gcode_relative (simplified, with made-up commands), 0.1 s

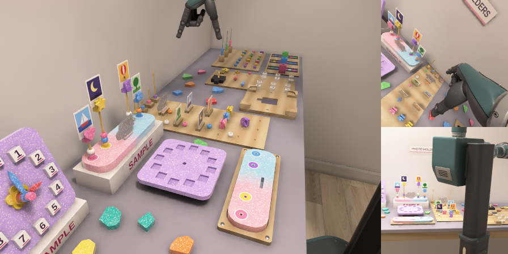R 464 -372 1097, 0 0 -100, 94 -34 0, 72, tips 15 -12 123, 15 106 124, 6 44 74, -10 40 66, -21 39 60. Base. Camera 669 381 1255, -20 -83 -52, -97 23 1

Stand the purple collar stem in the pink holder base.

G91 G1 X4.0 Y-4.5 Z0.3 A0.5 B-0.2 C0.0 S68.9
M100 (thumb) 0.2 2.7 0.9
M100 (index) -0.1 -3.1 0.7
